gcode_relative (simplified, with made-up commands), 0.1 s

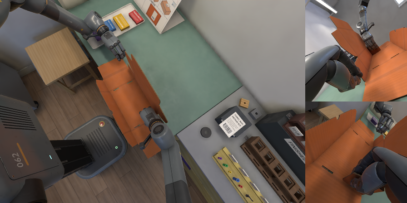R 442 -112 824, 6 -2 -100, 8 100 -2, 0, tips 15 36 123, 24 50 124, 6 49 122, -13 50 120. L 501 245 835, 8 -65 -76, -10 75 -65, 0, tips 14 -41 122, 24 -50 125, 6 -54 124, -13 -51 121. Base. Camera 377 -180 1595, 18 16 -97, 82 -56 6

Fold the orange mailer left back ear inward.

T2 G91 G1 X14.3 Y-10.4 Z-3.4 A-0.8 B0.0 C-0.4 S0.1
